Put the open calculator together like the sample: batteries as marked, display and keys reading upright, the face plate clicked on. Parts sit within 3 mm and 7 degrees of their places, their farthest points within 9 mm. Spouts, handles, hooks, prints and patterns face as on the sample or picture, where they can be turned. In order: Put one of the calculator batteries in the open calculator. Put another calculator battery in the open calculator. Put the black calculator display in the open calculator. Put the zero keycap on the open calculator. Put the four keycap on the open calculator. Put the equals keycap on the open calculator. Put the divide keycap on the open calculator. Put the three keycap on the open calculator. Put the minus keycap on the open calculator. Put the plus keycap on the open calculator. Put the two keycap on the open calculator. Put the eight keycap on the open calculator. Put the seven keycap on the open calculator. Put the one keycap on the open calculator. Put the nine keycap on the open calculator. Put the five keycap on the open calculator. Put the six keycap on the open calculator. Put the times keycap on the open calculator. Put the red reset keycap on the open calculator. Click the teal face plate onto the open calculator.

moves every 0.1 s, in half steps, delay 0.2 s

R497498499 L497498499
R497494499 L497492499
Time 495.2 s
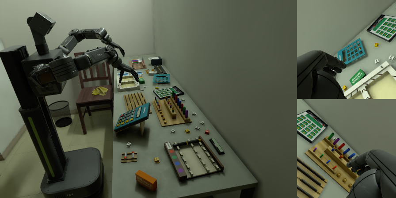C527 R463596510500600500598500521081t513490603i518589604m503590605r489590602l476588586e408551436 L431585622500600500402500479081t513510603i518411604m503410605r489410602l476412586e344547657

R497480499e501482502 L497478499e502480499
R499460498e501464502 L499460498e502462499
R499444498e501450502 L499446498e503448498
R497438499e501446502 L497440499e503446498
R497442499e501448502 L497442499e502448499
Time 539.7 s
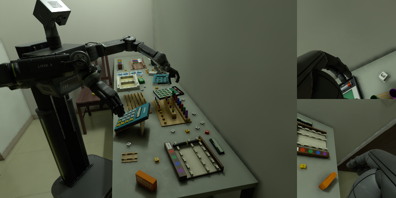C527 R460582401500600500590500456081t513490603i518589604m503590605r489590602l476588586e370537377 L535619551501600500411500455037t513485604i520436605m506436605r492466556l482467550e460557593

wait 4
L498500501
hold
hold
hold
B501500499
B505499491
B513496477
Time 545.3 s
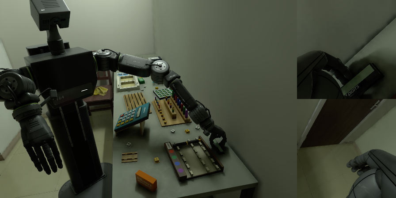C527 R430582343500600500564500423081t513490603i518589604m503590605r489590602l476588586e338537357 L572652425500600500401500486025t513480605i520441605m506443605r492466556l482467550e508575478

L498498501t500501500i500504500m500499500
Lt500498499i501500500m500501499
L498484501t500493499i500501500m500504499r500500499l500500499
L497456502500504500500t501488497i499503499m499506498r500500497l500500498
L487428510500512500500t501490498
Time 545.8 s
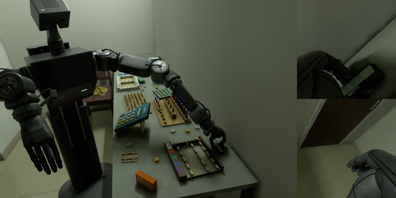C527 R430582342500600500564500423081t513490603i518589604m503590605r489590602l476588586e338537357 L572651425500600500401500486023t513479605i520444605m506444605r492466555l482467550e509574478

L467408522500518500500i499505499l501500498e520434577
L444404535500522500500t500491498m500506498r500500498l501500498
L424412548500524500500r500500498
L410422556500526500500r500500498l500500498
L405428559501526502500
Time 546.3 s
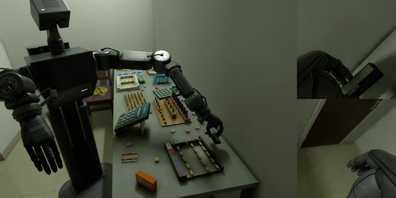C527 R430582343500600500564500423081t513490603i518589604m503590605r489590602l476588586e338536357 L563633430501600500400501500021t513478605i520444606m505444605r492466551l483467547e512562494

L405432556501526502500r500500498l500500498
L412438552499526503500
L433452540499522503500
L459472524501514502500r500499498l500499498
hold
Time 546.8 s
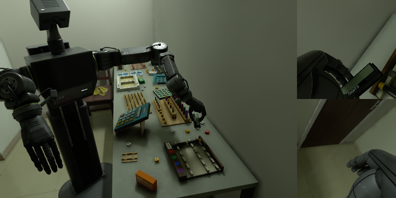C527 R430582343500600500564500423081t513490603i518589604m503590605r489590602l476588586e338537357 L546621440501600499401501516021t513478605i520444606m505444605r492467549l482467545e509558518

hold
hold
hold
Lr500499499l500499500
B501499506
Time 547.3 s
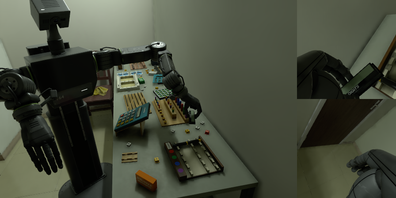C527 R430582343500600500564500423081t513490603i518589604m503590605r489590602l476588586e338537357 L544620442500600500402500519021t513478605i520444606m505444605r492466548l482466543e509558520

B501498515
B502496527
L498498501 B504495538
B505493548
B506492556
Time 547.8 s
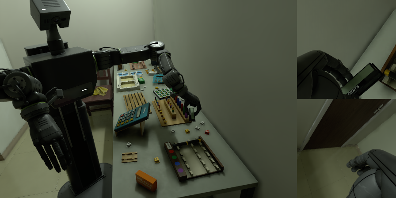C527 R439582345500600500569500428081t513490603i518589604m503590605r489590602l476588586e346537352 L546620452500600500401500512021t513478605i520444606m505444605r492465547l482465543e505558527

B507491564
B508491571
B508490576
B508490580
B509489582
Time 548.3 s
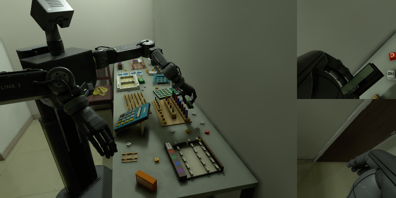C527 R471582357500600500586500449081t513490603i518589604m503590605r489590602l476588586e376537341 L546620489500600500401500485021t513478605i520444606m505444605r492465547l482465543e488558548

B509489582
B508489580
B508490577
B508491572
B507491566
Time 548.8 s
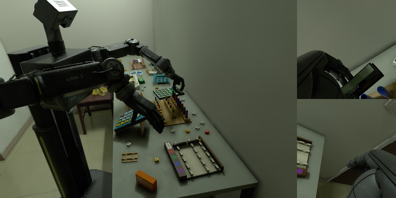C527 R498582378500600500596500474081t513490603i518589604m503590605r489590602l476588586e415537338 L535620525500600500409500460021t513478605i520444606m505444605r492465547l482465543e461558569

B506492559
B505493551
B504495541
B503496530
B502497519
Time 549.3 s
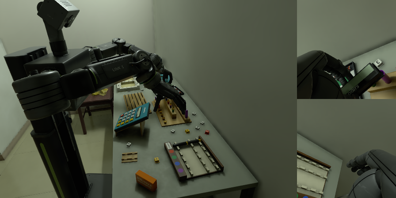C527 R516582400500600500600500495081t513490603i518589604m503590605r489590602l476588586e442536342 L520620551500600500419500441021t513478605i520444606m505444605r492465547l482465543e440558578

hold
hold
hold
Lt499491498i500505498r499499500
hold
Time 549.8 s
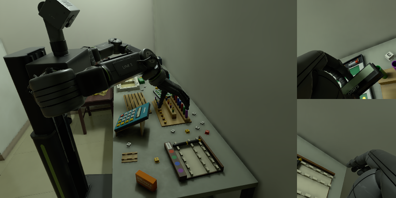C527 R517582402500600500600500497081t513490603i518589604m503590605r489590602l476588586e446537343 L519620554500600500421500439021t513478605i520444606m505444605r492465547l482465543e436558579

hold
L511510519500508500500
L526522543500516500500
L540538572500520500500
L549546587500522500500
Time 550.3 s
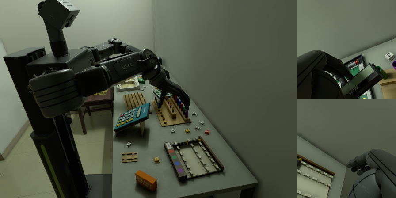C527 R517582402500600500600500497081t513490603i518589604m503590605r489590602l476588586e446537343 L521621556500600500419500442021t512478605i520445605m505444605r491464547l482465543e436558579

L556552595499522498500
L557556596501522497500
L553562589501524497500t502490498
L547568579501524497500
L535568558501524497500e550530470
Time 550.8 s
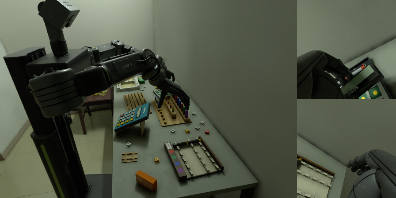C527 R517582402500600500600500497081t513490603i518589604m503590605r489590602l476588586e446537343 L532633575499600500410499456021t512478605i520445605m505444605r491464547l482465543e441562576

L522560541501520497500
L511540522501514497500
hold
L501504502
L500498500502500499500
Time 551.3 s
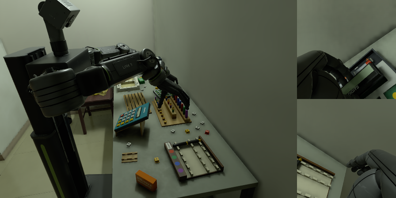C527 R517582402500600500600500497081t513490603i518589604m503590605r489590602l476588586e446536343 L537644584500600499405500469021t513478605i520445605m505445605r491464547l482465543e448567572

hold
hold
hold
L495506499503502510500
L495512499507502519500
L496516498506502522500
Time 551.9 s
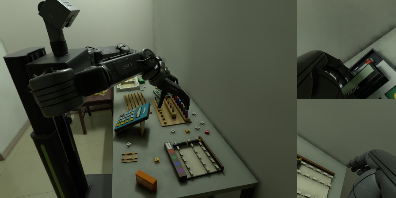C527 R517582402500600500600500497081t513490603i518589604m503590605r489590602l476588586e446536343 L538644584500600500405500469021t513478605i520445605m505445605r491464547l482465543e448567572

L501514497503502517500
L505508497
L505504497501500502500t501493499i499503500m500504499
L501502497501500490500t500497500i500501500m500501500
L495502499500500481500t500501500i500499500m500499500
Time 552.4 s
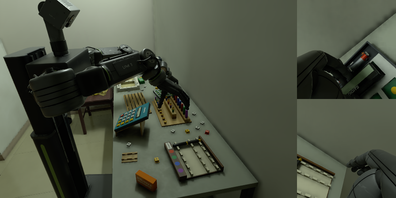C527 R517582402500600500600500497081t513490603i518589604m503590605r489590602l476588586e446536343 L538648584488599503405490470021t513478605i520445605m505445605r491464547l482465543e453569568

L493502500500500481500t500501500i500498500m500498500
Lt500502500i500498500m500498500
L496500498t500502500i500497500m500497500
Lt500503500i500497500
Li500498500
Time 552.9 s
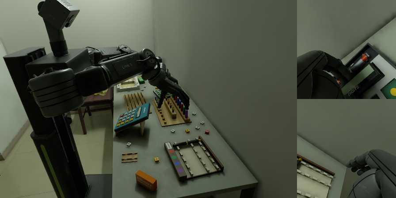C527 R517582402500600500600500497081t513490603i518589604m503590605r489590602l476588586e446536343 L538648584498600503405499470025t512480605i520443605m505442605r491464547l482465543e450569570

Li500501500
Lt500502500i500501500
L497490499
L497480499t501503500
L492468498498498497500t501501500m500499500r500500501l500500501
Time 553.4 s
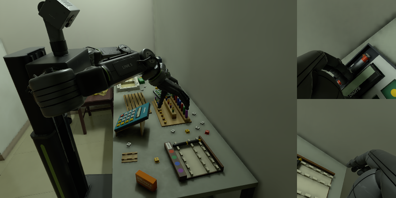C527 R517582402500600500600500497081t513490603i518589604m503590605r489590602l476588586e446536343 L538648584498600503405499470028t512482605i520442605m505440605r491464547l482465543e450569570

L482464497495498496500t500499500i500499500l500502502
L481470495494498494500r500502505l501503503
L485482495r500501503l501501504
L493492497r501502504l501500503
Li500499501r501501503l501500502
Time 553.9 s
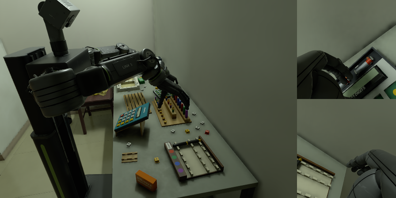C527 R517582402500600500600500497081t513490603i518589604m503590605r489590602l476588586e446536343 L536643584500600501405500469030t513483605i520441605m505440605r491465550l482467546e445566574

Ll500500501
Li500499500r500500502l500500501
L496496498t500499500l500500502
L497490499
L497486499r500500501
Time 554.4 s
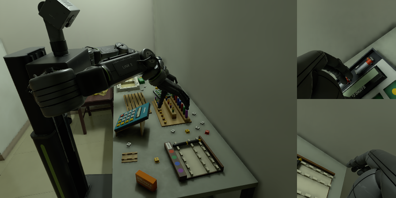C527 R517582402500600500600500497081t513490603i518589604m503590605r489590602l476588586e446536343 L535642584500600500405500469030t512482605i520440605m505439605r492467554l482467549e445566574

L499482498
L499484498e502488499
L499488498
hold
hold
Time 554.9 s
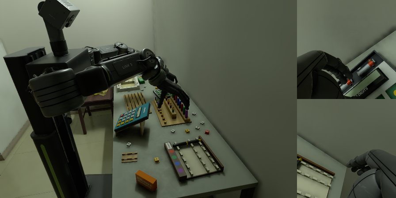C527 R517582402500600500600500497081t513490603i518589604m503590605r489590602l476588586e446536343 L536640584501600500405501469029t513482605i520439605m505439605r492467555l482467550e445564574

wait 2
Lt500505500i499494501m499505497
Lt500514501i497484502m499518485
Lt500523500i495478500m499522472
Lt500524498i494478497m500517465
Lm501508475
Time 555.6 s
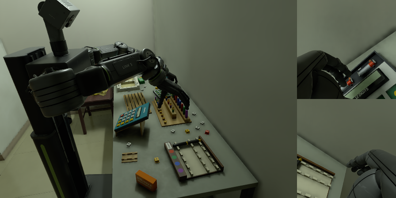C527 R517582402500600500600500497081t513490603i518589604m503590605r489590602l476588586e446536343 L536640584500600500405500469041t512494606i517424607m504456591r492467555l482467550e445564574

Lm501502487
Lm501501495
Lm500499496
hold
hold
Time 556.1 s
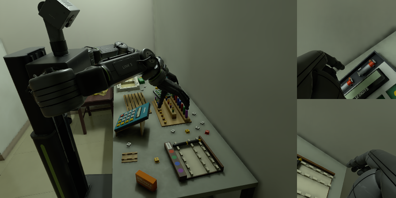C527 R517582402500600500600500497081t513490603i518589604m503590605r489590602l476588586e446536343 L536640584500600500405500469060t512510603i513411604m505464563r492467555l482467550e445564574

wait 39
L515498475500496500500t500491501i499510501
L536500451500492500500t500486501i499515501
L560500420500488500500t500485501i500515501
L569502401500486500500t500488500i500513500
L567502386500486500500t500488500i500513500
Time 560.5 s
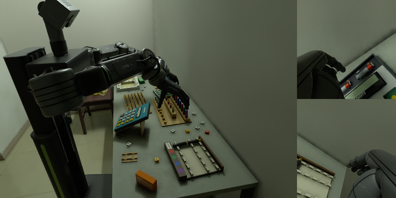C527 R517582403500600500600500497081t513490603i518589604m503590605r489590602l476588586e446536343 L539640579500600500406500466044t513500605i512423605m505463562r492467555l482467550e450565571

L557500376500486500500t500487500i500512500e571504435
L541500369500488500500t500489500i500505500e564498436
L527500365500488500500i500505500
L519500363500488500500t500500499i500505499
L514502364500486500500t500500499i500502500
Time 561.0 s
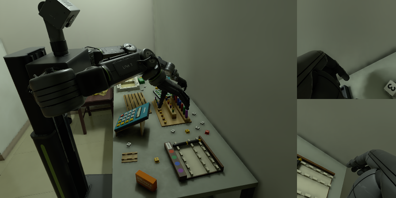C527 R517582402500600500600500497081t513490603i518589604m503590605r489590602l476588586e446536343 L552640551500600500410500456018t513482605i513438605m505463562r492467555l482467550e464565558

L513502362500486500500t500498500i500501500
L514502364500486500500t501493499i501505499m500500498r500499499l500500499e550508417
L514502364500488500500t500501500i500500501m500501500r499500500l500501500e550506408
L514502364500488500500t500497500i500505500m500501500l500500499
L512500367500488500500t499502501i499498501m500500501r500500501l500500501
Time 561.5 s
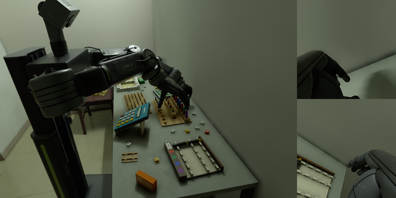C527 R517582402500600500600500497081t513490603i518589604m503590605r489590602l476588586e446536343 L555641525500600500415500448012t513478604i513443605m505463561r492466555l482467550e474567543

L511502377500486500500
L509512402499486498500
L507522429499488498500t500501500
L503520461
L500512484500496500500
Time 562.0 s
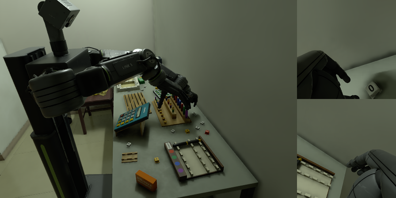C527 R517582402500600500600500497081t513490603i518589604m503590605r489590602l476588586e446536343 L558643499500600500420500440015t512480605i513441606m505463562r492466556l482467550e480571523

hold
hold
hold
L497498502
hold
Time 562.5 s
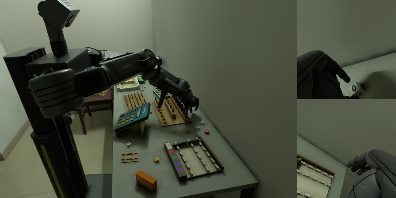C527 R517582402500600500600500497081t513490603i518589604m503590605r489590602l476588586e446536343 L559645496500600500422500438015t512480605i512441606m505463562r492466556l482467550e480573520

L500506507500498500500
L506520518500496500500
L507530519500494500500
L505532516
L500524507t500494500i500507500
L498516504
Li500507500
